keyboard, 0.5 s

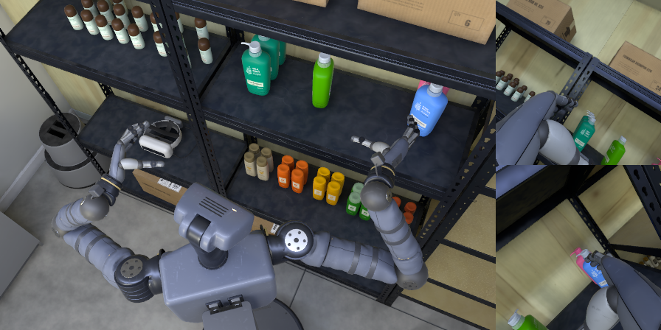R 269 1037 704, -27 23 94, 95 -8 29, 96, tips 15 -32 110, 21 126 111, 4 127 111, -13 127 108, -30 122 87. L -343 1014 667, 90 11 41, 35 37 -86, 96, tips 15 12 123, 21 -106 124, 4 -106 125, -13 -107 122, -28 -104 102. Camera 1288, -7 86 50, 100 8 0

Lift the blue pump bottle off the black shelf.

R> d56 f33 w35 k5 e19 j1
